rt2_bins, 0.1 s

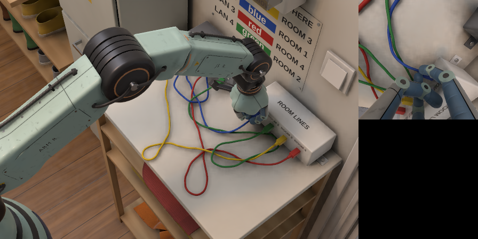R 646 81 43, 13 3 -99, 97 22 13, 16, tips 0 28 100, 8 5 148, -9 5 148. Base. Camera 156 -559 1149, 24 53 -82, 91 -42 0

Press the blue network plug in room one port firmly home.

0 128 128 128 128 128 128 208 128 128 128 131 132 129 124 132 129 128 128 128
